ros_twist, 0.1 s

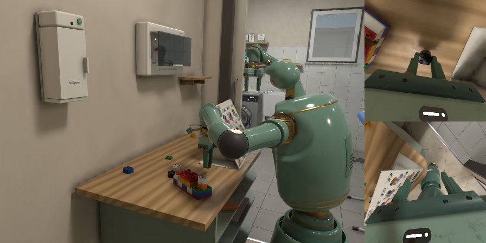R 431 -273 1143, 0 0 -100, -49 -87 0, 77. L 380 341 873, 1 0 -100, 8 -100 0, 30. Base. Camera -151 1340 1276, 54 -82 -20, -83 -56 2

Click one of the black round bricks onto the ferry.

right_twist: {linear: {x: 0.000, y: 0.000, z: 0.000}, angular: {x: 0.00, y: 0.00, z: 0.00}}
right_gripper: {position: 0.077}
left_twist: {linear: {x: -0.026, y: 0.131, z: 0.160}, angular: {x: 0.07, y: 0.02, z: -0.55}}
left_gripper: {position: 0.000}
cmd_vel: {linear: {x: 0.000, y: 0.000}, angular: {z: 0.00}}
